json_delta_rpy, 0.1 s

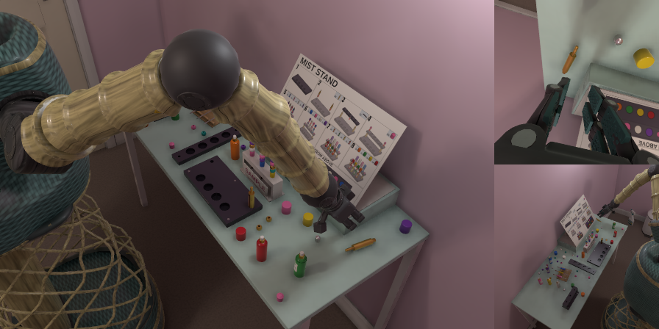R 684 -598 915, 57 0 -82, 0 100 0, 33. Base. Camera 25 -1104 1901, 39 59 -71, 83 -55 0

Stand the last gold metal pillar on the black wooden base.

{"arm": {"position": {"x": 3.2, "y": -4.4, "z": -10.7}, "rotation": {"roll": 0.2, "pitch": 0.1, "yaw": -3.2}, "grip": 0.31}}
